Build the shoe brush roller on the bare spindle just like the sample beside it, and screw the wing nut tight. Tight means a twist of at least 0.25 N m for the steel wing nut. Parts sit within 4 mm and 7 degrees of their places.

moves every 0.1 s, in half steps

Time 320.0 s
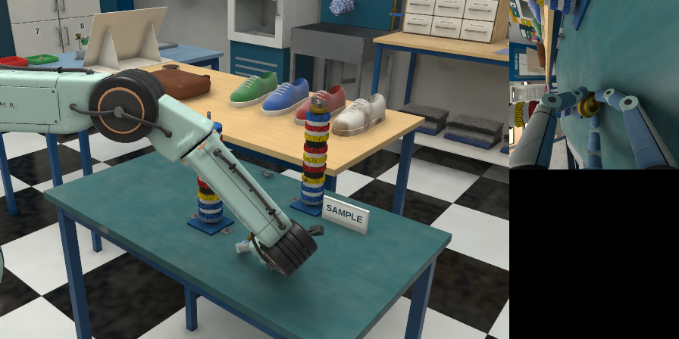C524 R509643489487547587474583451029t500481648i508505647m467520647e454554443

R500498500
hold
hold
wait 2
Rt500505498m497502500
Rt500508496m486508500
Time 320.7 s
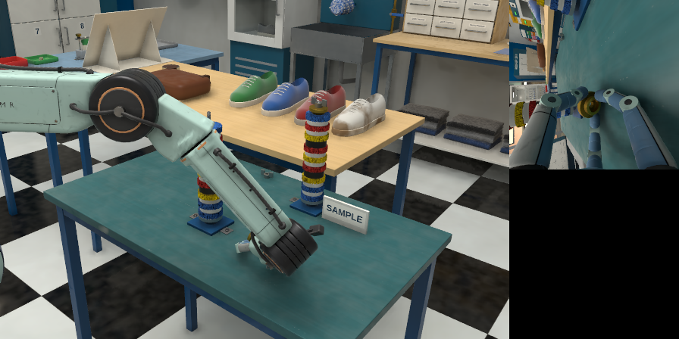C524 R509642489487547587474583451031t500482648i508505647m465522647e454554443

Rt500512494m484509501
Rt500511494m483508500
Rt500502499m495502499
Rt500495503m503498499
Rt500493504
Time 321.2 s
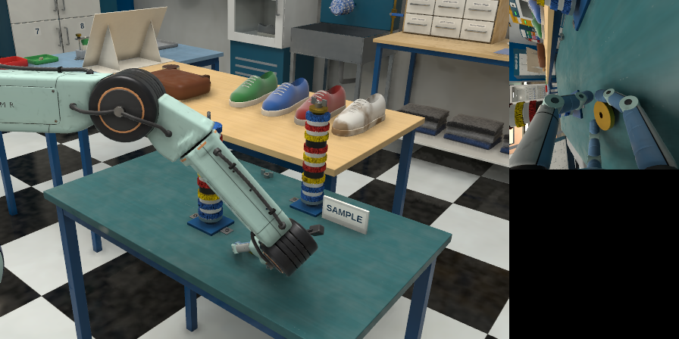C524 R509642489487547587474583451035t500489645i509505647m452528647e454554443

Rt500495503m504497500
hold
Rm501499500
Rt500499500
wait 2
R505498493
R509496484
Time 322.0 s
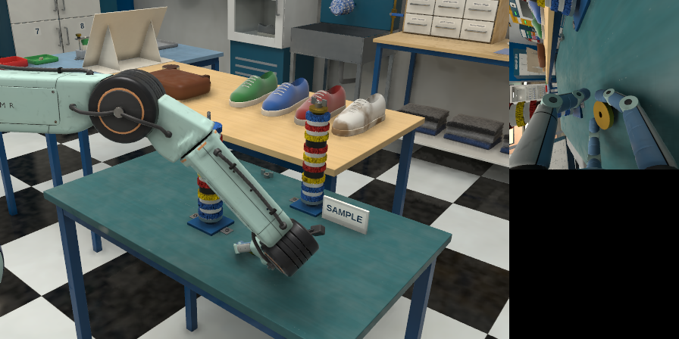C524 R510642488487547587474583451036t500485647i509505647m455526647e454554442

R512496477
R516498472
R517500470
R517498468
R518496466
